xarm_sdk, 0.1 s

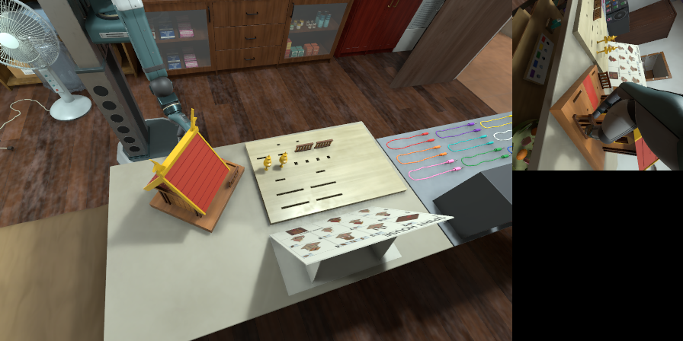R 278 -623 870, -26 -48 -84, 80 -59 10, 10, tips 15 28 124, 16 61 125, 7 44 64. Base. Camera 352 -1205 1588, 19 51 -84, 97 -24 8
arm.set_servo_cartesian([278.5, -622.7, 869.7, 173.3, 32.7, 49.8])
arm.set_gripper_position(85)
arm.move_thumb(14.7, 28.0, 124.0)
arm.move_index(15.7, 60.8, 125.1)
arm.move_middle(6.7, 44.3, 63.8)
base.move(0.0, 0.0, 0.0)

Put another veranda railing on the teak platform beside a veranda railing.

arm.set_servo_cartesian([278.6, -622.8, 870.1, 173.2, 32.7, 49.8])
arm.set_gripper_position(106)
arm.move_thumb(14.7, 28.2, 124.0)
arm.move_index(14.9, 65.6, 125.1)
arm.move_middle(6.7, 43.6, 69.4)
